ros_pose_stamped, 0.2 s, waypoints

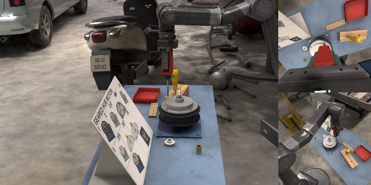R 625 -161 279, 0 0 -100, -61 -79 0, 42. Base. Camera 1152 1338 806, -24 -89 -38, -96 27 -4
pose: {position: {x: 0.6246, y: -0.1605, z: 0.2789}, orientation: {x: 0.947, y: -0.321, z: -0.002, w: 0.000}}
gripper: {position: 0.0418}
base: {forward: 0.0000, left: 0.0000, turn_left: 0.000}

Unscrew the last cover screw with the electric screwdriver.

pose: {position: {x: 0.6220, y: -0.1606, z: 0.2992}, orientation: {x: 0.947, y: -0.321, z: 0.000, w: 0.000}}
gripper: {position: 0.0318}
base: {forward: -0.0002, left: 0.0001, turn_left: 0.000}
